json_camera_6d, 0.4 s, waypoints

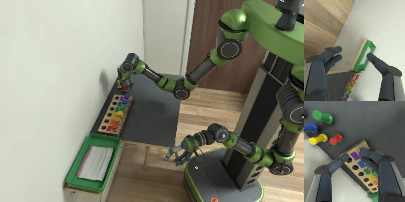R -172 -95 1463, 0 73 69, 77 44 -46, 26, tips 0 -21 145, 12 21 146, -12 22 146. L 91 265 1003, -67 67 32, -67 -35 -66, 60, tips 0 39 145, 12 -38 146, -12 -38 147. Base. Camera 1045, 0 -72 -69
{"right": {"position": [-0.172, -0.095, 1.463], "rotation": [0.637, -0.529, 0.561, 0.771, 0.440, -0.461], "gripper": 0.026, "thumb": [0.000, -0.021, 0.145], "index": [0.012, 0.021, 0.146], "middle": [-0.012, 0.022, 0.146]}, "left": {"position": [0.091, 0.265, 1.003], "rotation": [0.329, 0.650, -0.686, -0.667, -0.354, -0.656], "gripper": 0.060, "thumb": [0.000, 0.039, 0.145], "index": [0.012, -0.038, 0.146], "middle": [-0.012, -0.038, 0.147]}, "base": [0.000, 0.000, 0.000]}

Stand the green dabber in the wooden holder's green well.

{"right": {"position": [-0.170, -0.171, 1.558], "rotation": [0.864, -0.346, 0.366, 0.504, 0.594, -0.627], "gripper": 0.028, "thumb": [0.000, -0.023, 0.145], "index": [0.012, 0.022, 0.147], "middle": [-0.012, 0.022, 0.146]}, "left": {"position": [0.091, 0.265, 1.004], "rotation": [0.329, 0.650, -0.685, -0.667, -0.354, -0.656], "gripper": 0.060, "thumb": [0.000, 0.039, 0.145], "index": [0.012, -0.038, 0.146], "middle": [-0.012, -0.038, 0.147]}, "base": [0.000, 0.000, 0.000]}
